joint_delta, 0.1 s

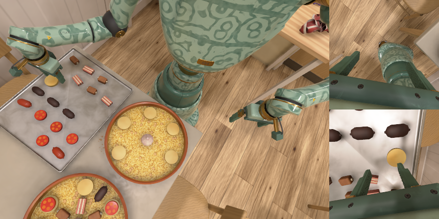R joints -1 15 54 95 146 132 -81, 214 -569 819, 1 1 -100, -31 -95 -1, 61. L joints 32 52 -59 128 87 -114 103, 301 217 890, 0 -1 -100, 0 -100 1, 110. Torso joints 401. Base. Camera 554 -181 1518, -36 10 -93, -12 98 15

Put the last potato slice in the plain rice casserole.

R555510557402490417468500 B500500500
